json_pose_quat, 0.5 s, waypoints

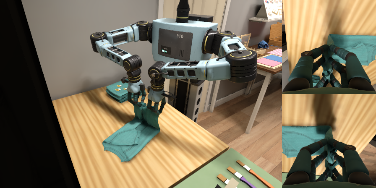R 358 -49 134, -9 6 -99, -100 -3 9, 1, tips 18 -10 131, 19 6 132, -19 9 132, -19 -9 132. L 354 65 133, -9 -6 -99, 100 3 -9, 0, tips 18 8 131, 19 -8 132, -19 -17 130, -19 2 130. Base. Camera 976 472 651, -68 -54 -50, -63 78 0
{"right": {"position": [0.358, -0.049, 0.134], "rotation": [0.012, 0.715, -0.697, -0.053], "gripper": 0.001, "thumb": [0.018, -0.010, 0.131], "index": [0.019, 0.006, 0.132], "middle": [-0.019, 0.009, 0.132], "ring": [-0.019, -0.009, 0.132]}, "left": {"position": [0.354, 0.065, 0.133], "rotation": [0.012, -0.695, -0.717, 0.053], "gripper": 0.000, "thumb": [0.018, 0.008, 0.131], "index": [0.019, -0.008, 0.132], "middle": [-0.019, -0.017, 0.130], "ring": [-0.019, 0.002, 0.130]}, "base": [0.000, 0.000, 0.000]}

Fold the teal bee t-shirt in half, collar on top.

{"right": {"position": [0.414, -0.048, 0.136], "rotation": [0.021, 0.715, -0.696, -0.063], "gripper": 0.000, "thumb": [0.018, 0.015, 0.116], "index": [0.019, -0.030, 0.104], "middle": [-0.019, -0.029, 0.105], "ring": [-0.019, 0.029, 0.105]}, "left": {"position": [0.412, 0.066, 0.135], "rotation": [0.021, -0.695, -0.716, 0.062], "thumb": [0.018, -0.018, 0.115], "index": [0.019, 0.030, 0.104], "middle": [-0.019, 0.016, 0.111], "ring": [-0.019, -0.030, 0.105]}}
